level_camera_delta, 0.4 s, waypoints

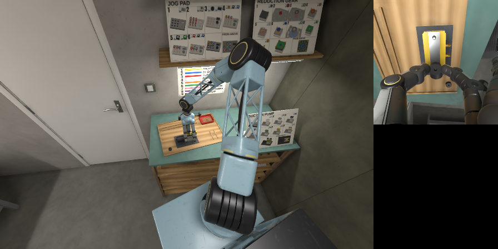R 4 885 728, 0 100 0, 20 0 -98, 21, tips 0 -23 175, 30 115 165, 0 20 178, -30 107 171. Camera 1917, 0 75 66, 100 0 0

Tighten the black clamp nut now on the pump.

R500499501500593499485t500510497i500487509m500484494r500501499
